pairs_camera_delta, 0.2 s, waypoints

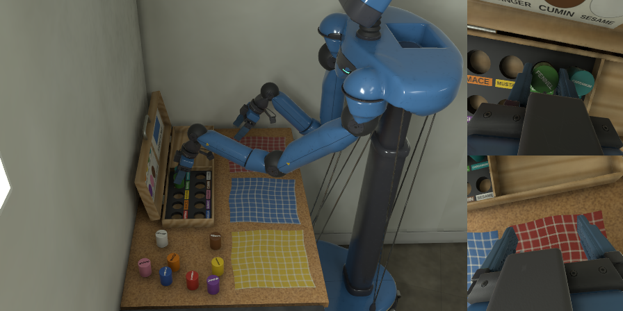R 17 -107 2129, -57 67 48, -3 -60 80, 94. L -218 85 1994, -38 75 55, -3 -60 80, 39. Base. Camera 2154, 1 -80 -60

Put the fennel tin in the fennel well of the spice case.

R: position x=+0 y=+0 z=+0 | L: position x=+0 y=+5 z=+4 rotation rx=+0.0 ry=+0.1 rz=+0.0 grip=-5 | base forward=+0 left=+0 turn_left=+0.0
